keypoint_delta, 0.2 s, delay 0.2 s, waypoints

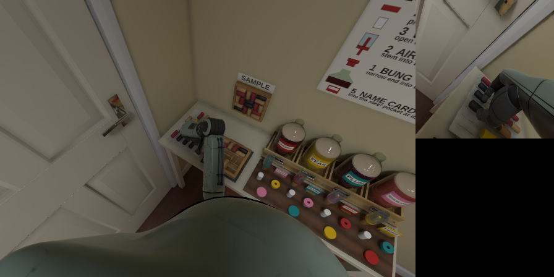R -80 749 511, 4 98 17, -83 -6 55, 10, tips 20 35 148, 21 77 150, 8 52 90, -13 48 80. Base. Head 21 55. Camera 802, 0 82 57, 100 0 0

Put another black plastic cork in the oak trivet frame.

R501506499504500498496500503t500500500i500501501m499500499r500500500 B500500500
